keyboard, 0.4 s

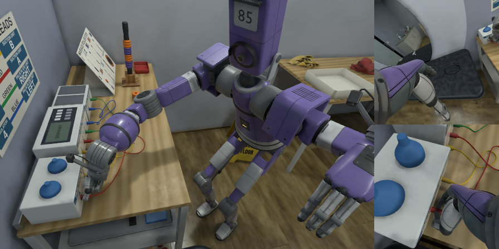R -296 710 407, -24 76 -61, -16 58 80, 1, tips 17 35 105, 19 57 107, 6 45 62, -11 44 56. L 282 352 219, 0 100 0, 78 0 62, 96, tips 15 12 123, 21 -106 124, 4 -106 125, -13 -107 122. Base. Camera 1517, 5 64 76, 100 -8 0

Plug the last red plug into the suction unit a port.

R> d4 w1 x1
